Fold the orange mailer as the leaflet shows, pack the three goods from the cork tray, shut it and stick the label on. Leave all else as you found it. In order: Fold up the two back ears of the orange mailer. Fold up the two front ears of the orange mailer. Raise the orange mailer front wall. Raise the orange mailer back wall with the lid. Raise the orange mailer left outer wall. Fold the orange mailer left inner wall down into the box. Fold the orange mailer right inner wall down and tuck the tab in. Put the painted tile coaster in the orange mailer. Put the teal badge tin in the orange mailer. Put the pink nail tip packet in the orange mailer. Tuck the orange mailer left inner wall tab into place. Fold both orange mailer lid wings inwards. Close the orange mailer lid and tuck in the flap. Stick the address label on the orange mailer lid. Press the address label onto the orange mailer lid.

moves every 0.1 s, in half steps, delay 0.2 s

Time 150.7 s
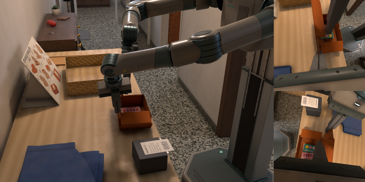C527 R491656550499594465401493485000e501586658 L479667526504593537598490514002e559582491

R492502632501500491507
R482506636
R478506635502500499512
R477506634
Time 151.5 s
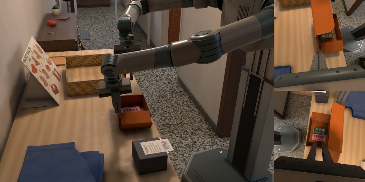C527 R488657589505594466401500486020e509585696 L479667526504593537598490515002e559582491

R419528573501500497506
R404536525500500489500
R406540485501500480492
R438536451502498482500
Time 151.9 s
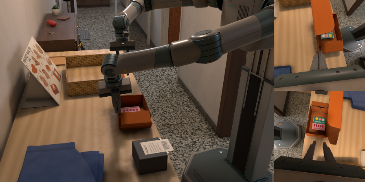C527 R476661606507594466401502485032e513585703 L479667527504593537598490515002e559582491

R471526436
R497514448501500497500
R505504468
hold
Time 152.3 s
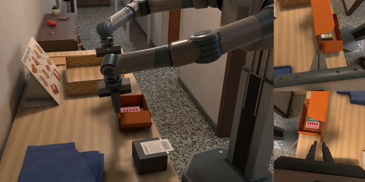C527 R468667600515593466402510484024e508589690 L479667527504593537598490514002e558582491

hold
hold
R502498499500500500476
hold
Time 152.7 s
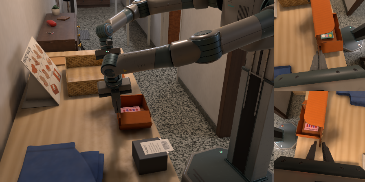C527 R468667597514593466402510485024e508589689 L479667527504593537598490515002e559582491

hold
hold
hold
hold
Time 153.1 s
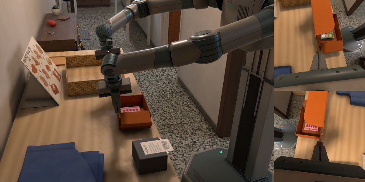C527 R468667597514593466402510485003e508589689 L479667526504593537598490515002e559582491

hold
hold
R504496499 L506498498
hold
R503496497
hold
hold
L504498499500500500528
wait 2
L504498500
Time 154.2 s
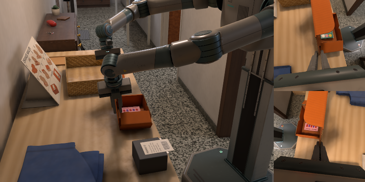C527 R468667597514593466402510485003e508589689 L479667526504593537598490515030e559582491

L508494488
L511488468
L520484453501492497500e515488477
L529482454502480495500
L536486465503468490503
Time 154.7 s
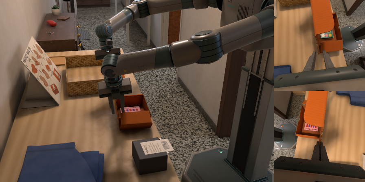C527 R468667597515593466402510485003e508589689 L479666524504593537598490515030e560581489

L538490481504460488500
L538494492504456488504
L538496498506456487500
L537496501506456487505
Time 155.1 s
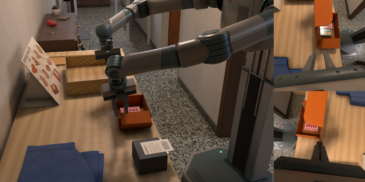C527 R468667597514593466402510485003e508589689 L484664518502592539594485531037e565578480

L537496501505456485500
L537496501505454485506e528490468
L536496499505454485500e527484470
L535498501506454487505
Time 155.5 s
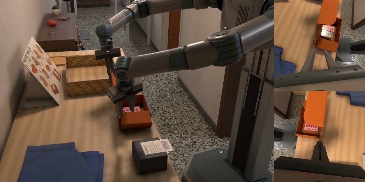C527 R468667597514593466402510485003e508589689 L489664518499591541582477553049e571577472

L532500505506456487500
L529506512506456487506
L525510520505456485500
L521516526503456486506
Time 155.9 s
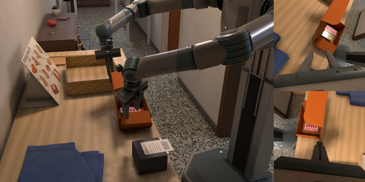C527 R468667597514593466402510485003e508589689 L495664518495591542563470571059e576574467

L516516530504456488500
L515520533504456488506e500498500
Re497498493 L513518534506454487500e495494504
L515520533506454487506
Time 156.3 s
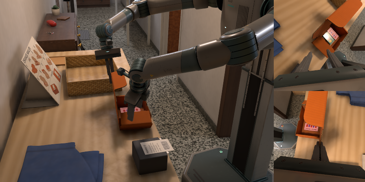C527 R468667597514593466402510485003e508589689 L497667522491590542541465584071e578573465

L513518534506456487500
L516520535506456487507
L516520535506456487500
L512530536504460488506
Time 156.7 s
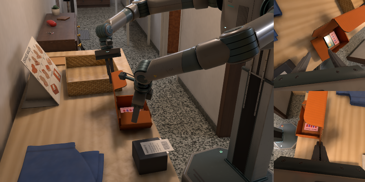C527 R468667597514593466402510485003e507588688 L499671527487590542516460590084e577571466

L507548540503468490500e470514529
L502564542502478493506e463530538
L500572543e466542539
L498560539
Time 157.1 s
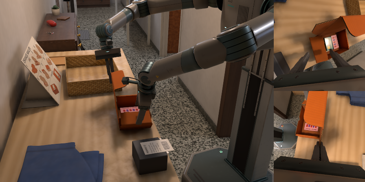C527 R468667597514593466402510485003e507589688 L501676533484590541493458591096e574572469

L497530537
L497502531
L498486527
L498484522500500500495
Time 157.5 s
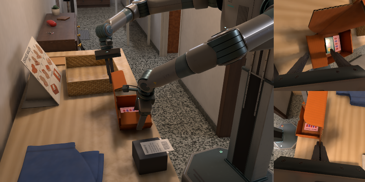C527 R468667597515593466402510485003e507588688 L500685540484590540490458590096e570576474

L501488519
L501494514498500501486
L501498508
L502508506494500500485
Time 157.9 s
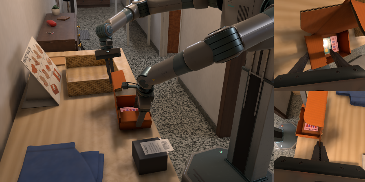C527 R468667597514593466402510485003e507588688 L500683544484590540490458590081e568574476

L503518501486498497500
L504526499480498497489e470496538
L503526497477498496500e466496544
L503526497474498495495e469508542
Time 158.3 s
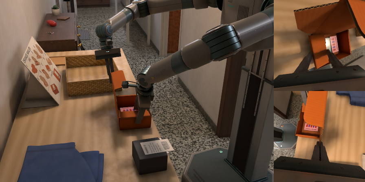C527 R468667597514593466402510485003e507588688 L500685544485592536489462592056e565572479

L503526497473498496500e470510544
L502530495470498495496e468524549
L500534494468496491500e469534553
L498530490468496489494e470540555
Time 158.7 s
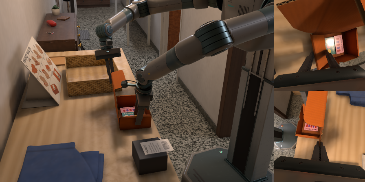C527 R468667597514593466402510485003e507588688 L500690544487597520487478597047e561573486

L496522484468496489500e475538551
L498514484473498491490e483532539
L500504485
L504494488491500499487
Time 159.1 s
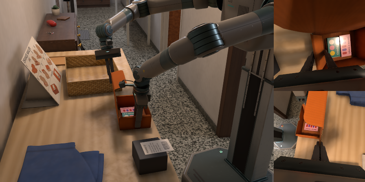C527 R468667597514593466402510485003e507588688 L499695542492600504485494599032e557578494

L506490487
L503488492
L504490494500500500500
hold
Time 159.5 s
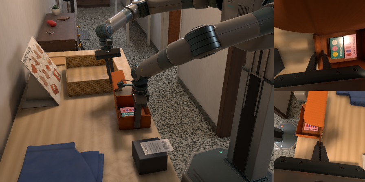C527 R468667597514593466402510485003e507588688 L499694540493600499485500599019e557578494

hold
L504496499500500500488
hold
hold
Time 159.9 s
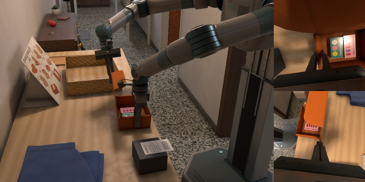C527 R468667597515593466402510485003e507589688 L499694540493600499485500599018e557578494

L501498502
L501500502
L501504502
R506498498 L500510500
L502516499
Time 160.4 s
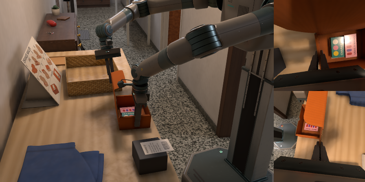C527 R468667597514593466402510485003e507588689 L499694540493600499485500599009e557578494

L502520499
L502524499
L503524501
hold
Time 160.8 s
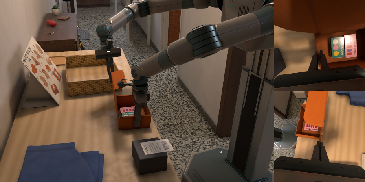C527 R468667597513593466401509485003e507588688 L499694540493600499485500599009e557579494

hold
hold
R504498499499500498526
hold
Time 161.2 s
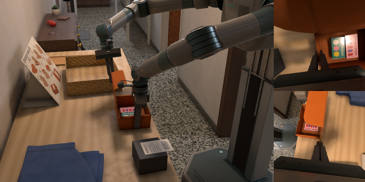C527 R468667597514593466402509485003e507588689 L499695540493600498485500599009e557579494

hold
hold
R499498503
R495494521 L504514500
